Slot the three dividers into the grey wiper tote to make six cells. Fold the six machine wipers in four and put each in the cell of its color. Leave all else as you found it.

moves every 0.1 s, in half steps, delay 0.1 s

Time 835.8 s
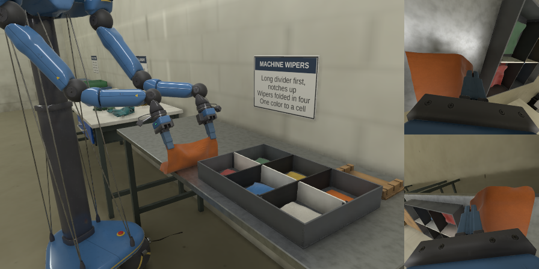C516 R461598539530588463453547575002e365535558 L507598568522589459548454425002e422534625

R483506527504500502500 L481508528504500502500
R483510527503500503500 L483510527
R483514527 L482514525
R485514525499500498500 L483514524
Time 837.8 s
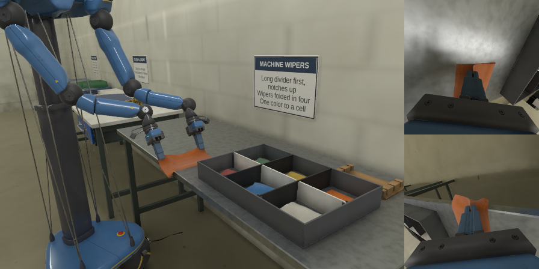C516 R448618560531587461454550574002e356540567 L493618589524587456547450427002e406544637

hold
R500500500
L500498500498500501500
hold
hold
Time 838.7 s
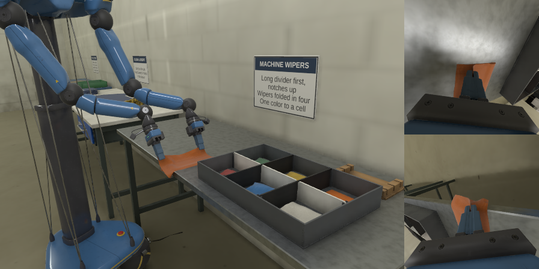C516 R448618560532586461454550573002e356540567 L493618589523587456547450427002e406544637

hold
hold
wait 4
R498498501 L498500501
R497496505498500501500 L497498505499500498500
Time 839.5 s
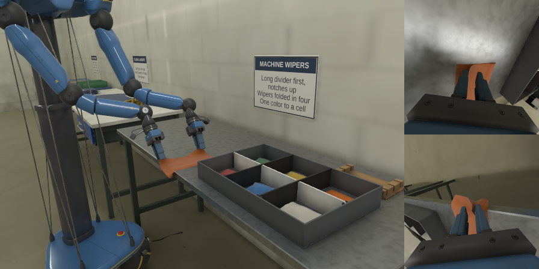C516 R448618560532586461454550573020e356540567 L493618589523587456547450427020e406544637

R495496509497500500500 L495494509497500497500
R491492515495500497500 L491492515496500495500
R487490516493500495500 L490492519495500497500
R487488519492500496500 L488488520493500495500
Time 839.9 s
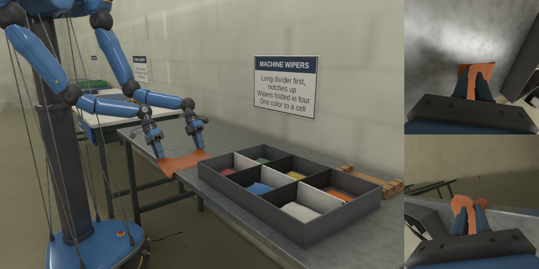C516 R447617563533585458455553572020e354541568 L492617592525585454546448428020e402546639

R488488517493500498500 L488486517495500494500
R490486516496500498500 L489484514
R491484515 L491482515497500500500
R490480513499500498500 L491482515497500500500
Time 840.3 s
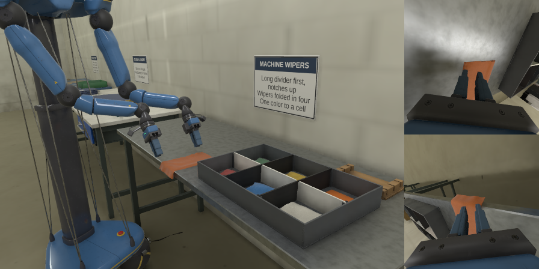C516 R444614567535582455456557570020e351542569 L490613595528583451544444430020e397548641

R490480513496500498500 L490482513
R490480513 L490478513499500498500
R493478513 L493478513497500497500
R493482511499500498500 L493484511
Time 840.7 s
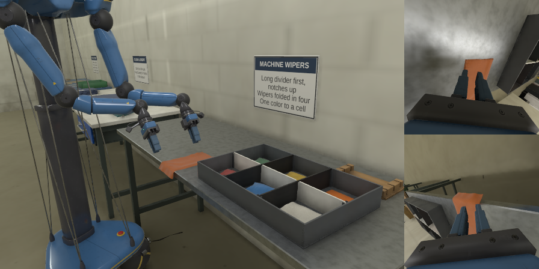C516 R442609570535581453456558568020e348543570 L488609598529582450544442431020e393549643

R495488507 L497488505
L497494503
hold
R500500500 L500500500498500501500
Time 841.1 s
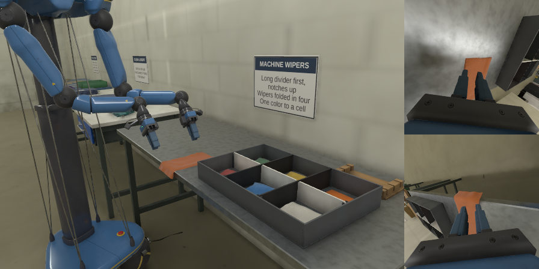C516 R441607571536581453457559568020e347543570 L487607600529581449543442431020e392549643

hold
hold
hold
hold
R495498494499498498530 L491498495499500498530
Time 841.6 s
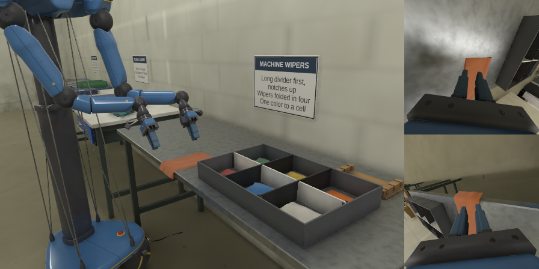C516 R441607571536581453457559568020e347543570 L487607600529581449544441432020e392549643

R491496486496494495500 L481496487495498497500
R485494479495492494500 L470494478493494495500
R480492472492490491500 L460492473491492492500
R475492463491486489500 L448492468488492492500
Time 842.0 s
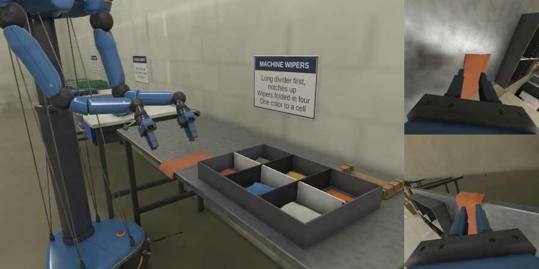C516 R440606568540579453456562565028e343545568 L483606597531579447544439434042e387550644

R472490459490484488500 L442490460485490491500
R470488457487482487500 L440490458484488490500
R473490457487482487500 L439490460484490490500
R473490457489484486500 L439490460484490490500
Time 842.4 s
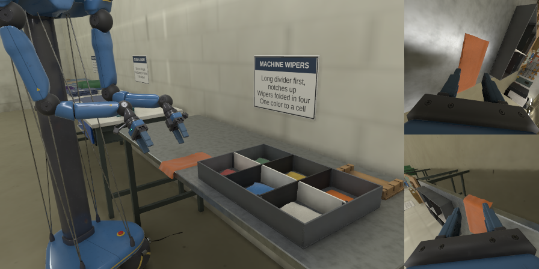C516 R433604558554570452454571553050e325550561 L469604588542569442544428446050e368550648

R473490457489484486500 L439490460485490491500
R474490459489484486500 L440490461485490491500
R474490459489484486500 L440492458485488491500
R473490460487484487500 L442492460485488491500
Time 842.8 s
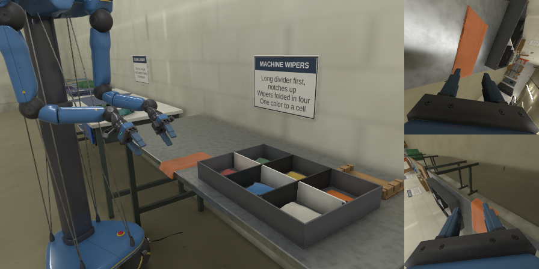C516 R428602550565561454456579543050e314551557 L457602580550561439543421456050e360549654

R475490463488484489500 L443490461485490491500
R480492470491486489500 L449492466487492493500
R484494474492488491500 L459494472488494494500
R486494480494492492500 L470496478492496496500
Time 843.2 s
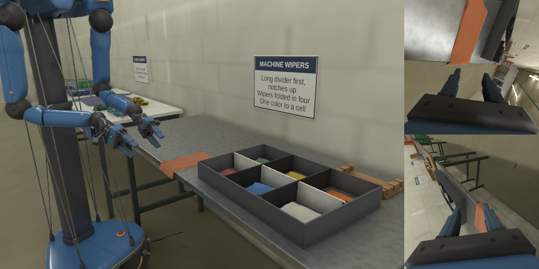C516 R422600542576550459459586530050e300550555 L444600571560550437540414469050e358547665

R490494485496494495500 L476496483495496497500
R494498489497496497500 L486498489496496498500
hold
L500500500
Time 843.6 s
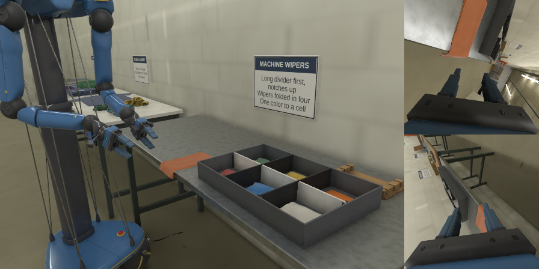C516 R420599539579546461461588525050e297549556 L439600568562546437539412474050e359547667

hold
hold
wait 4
B500499501
B501495505
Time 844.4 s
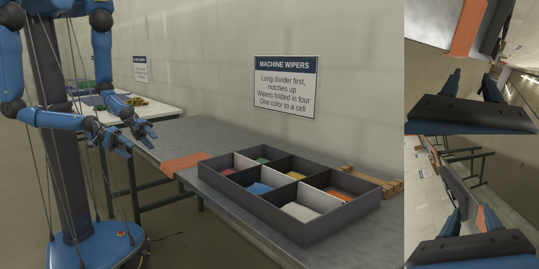C516 R420599539579546461461588526050e297549556 L439600568562546437539412474050e359547667

R502498499 B503489513
B504482521
R499500496 B506475529
B508468536
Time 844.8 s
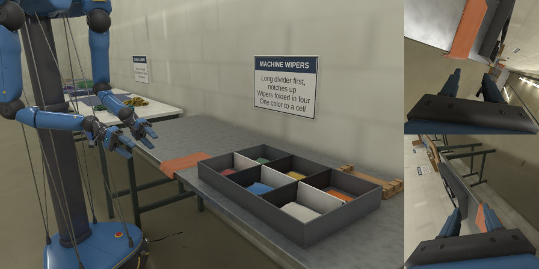C516 R422599538581546464460588523050e298549551 L440600568565546440540412476050e356547664

B510462543
B511457550
B512452556
B514448561
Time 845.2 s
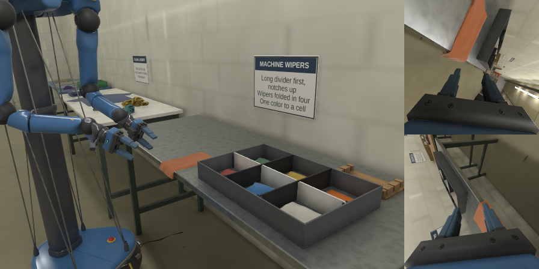C516 R426599535585546476457589518050e301549531 L439600567573546450543412482050e343547651

B516444565
B517440569
B517438573
B518437575
